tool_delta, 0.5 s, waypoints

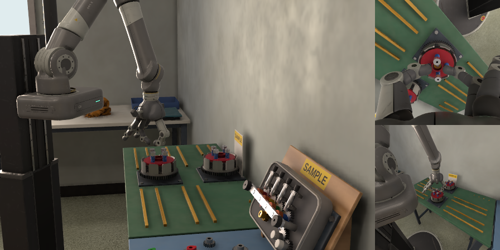R -139 446 1658, 0 100 0, -75 0 66, 23, tips 0 -25 158, 30 124 157, 0 22 160, -30 123 159. Base. Camera 594, 0 22 98, 100 1 0

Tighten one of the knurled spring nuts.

R500500498500500500502t500499502i500500500m500502501r500502498
